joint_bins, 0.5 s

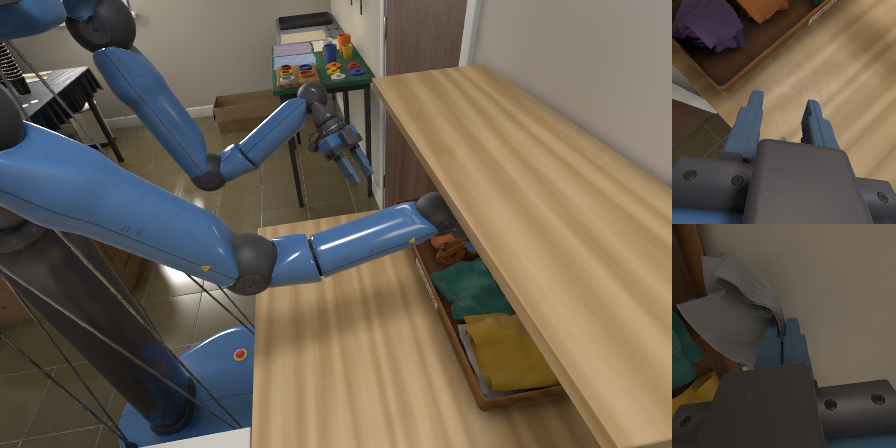R joints -7 33 66 2 -38 -92, 813 -121 158, 86 12 -50, 49 7 87, 6. L joints 9 9 113 36 -97 -48, 550 159 164, 41 -52 -75, -79 -62 0, 39. Torso joints 662. Base. Camera 418 -604 668, 6 76 -65, 99 -14 -8

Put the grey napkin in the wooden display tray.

128 123 128 127 128 129 0 128 128 128 128 128 128 106 128 128 128 128
